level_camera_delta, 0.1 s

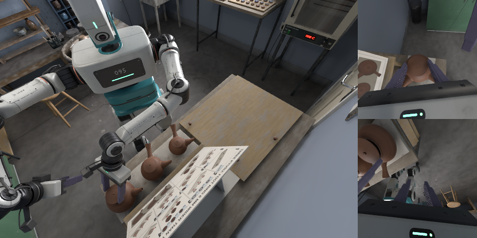R -487 639 147, -3 90 43, -100 1 -8, 45. L -319 671 96, -27 87 -43, -85 0 53, 70. Base. Camera 836, -7 84 54, 100 9 0

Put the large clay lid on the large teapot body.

R500500500 L502502500504500506490 B500500500
